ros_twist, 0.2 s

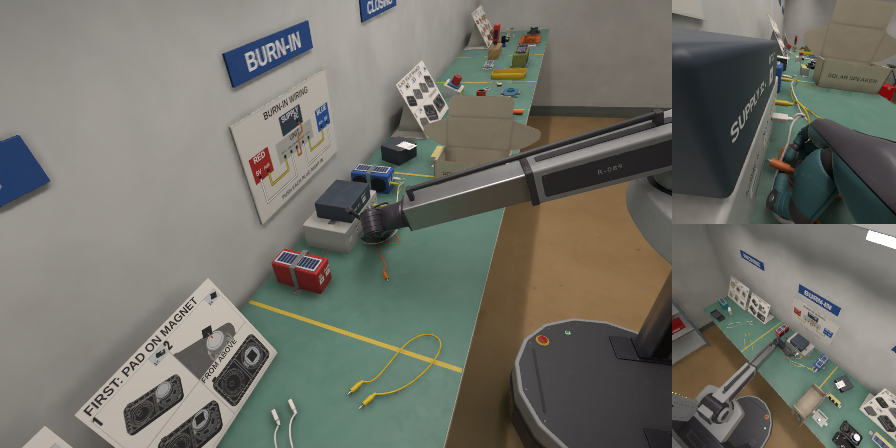R 819 -105 1, 45 -23 -86, -46 -89 0, 6, tips 17 30 104, 18 65 104, 6 37 87, -9 31 78, -18 32 70. Base. Camera 565 873 785, 29 -76 -58, -96 -25 -15

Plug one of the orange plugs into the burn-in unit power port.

twist: {linear: {x: 0.004, y: -0.006, z: -0.015}, angular: {x: 0.00, y: 0.00, z: 0.00}}
gripper: {position: 0.005}
thumb: {thumb_x: 0.000, thumb_y: 0.007, thumb_z: 0.000}
index: {index_x: 0.000, index_y: 0.000, index_z: 0.000}
middle: {middle_x: 0.000, middle_y: 0.000, middle_z: 0.000}
ring: {ring_x: 0.000, ring_y: 0.000, ring_z: 0.000}
little: {little_x: 0.000, little_y: 0.000, little_z: 0.000}
cmd_vel: {linear: {x: 0.000, y: 0.000}, angular: {z: 0.00}}
